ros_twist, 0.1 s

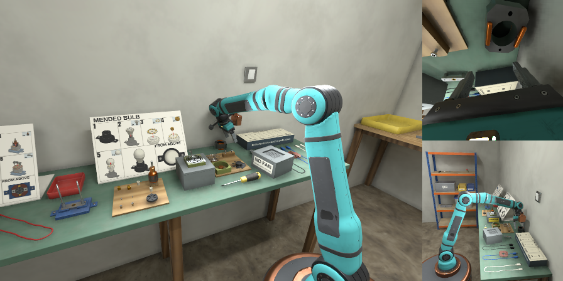R 776 -230 73, -12 -43 -90, 96 -28 0, 86. Camera 63 644 521, 66 -65 -39, -69 -72 2

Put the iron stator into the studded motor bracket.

twist: {linear: {x: 0.007, y: 0.027, z: 0.007}, angular: {x: -0.02, y: -0.08, z: 0.44}}
gripper: {position: 0.092}
